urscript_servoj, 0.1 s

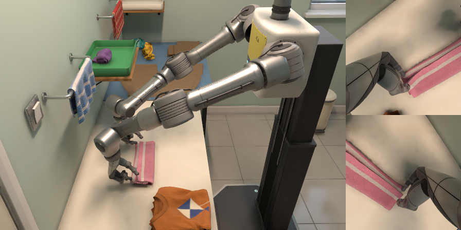R joints 60 4 -62 40 60 -87 39, 629 -33 47, -73 -16 -67, 68 0 -74, 14, tips 15 29 134, 17 72 135, 7 47 80, -11 43 71. L joints 72 34 -105 63 108 -58 40, 629 210 48, -73 -8 -68, -68 0 73, 14, tips 15 -29 135, 16 -72 135, 7 -47 80, -11 -43 71. Torso joints 850. Base. Camera 463 1118 984, -1 -82 -57, -100 1 -1
servoj([1.0500, 0.0705, -1.0893, 0.7049, 1.0424, -1.5186, 0.6791]) # right
rq_move(220) # right
set_thumb([0.015, 0.029, 0.134]) # right
set_index([0.017, 0.072, 0.135]) # right
set_middle([0.007, 0.047, 0.080]) # right
set_ring([-0.011, 0.043, 0.071]) # right
servoj([1.2607, 0.5853, -1.8283, 1.0996, 1.8779, -1.0060, 0.6936]) # left
rq_move(220) # left
set_thumb([0.015, -0.029, 0.135]) # left
set_index([0.016, -0.072, 0.135]) # left
set_middle([0.007, -0.047, 0.080]) # left
set_ring([-0.011, -0.043, 0.071]) # left
set_torso([0.850])
set_base([0.000, 0.000, 0.0000])

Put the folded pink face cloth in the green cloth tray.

servoj([1.0437, 0.0934, -1.1018, 0.7634, 0.9807, -1.4716, 0.7203]) # right
rq_move(213) # right
set_thumb([0.015, 0.027, 0.134]) # right
set_index([0.017, 0.074, 0.135]) # right
set_middle([0.006, 0.047, 0.079]) # right
set_ring([-0.011, 0.044, 0.071]) # right
servoj([1.2750, 0.6035, -1.8507, 1.1424, 1.8049, -0.9181, 0.7536]) # left
rq_move(215) # left
set_thumb([0.015, -0.028, 0.135]) # left
set_index([0.016, -0.073, 0.135]) # left
set_base([0.000, 0.000, 0.0001])
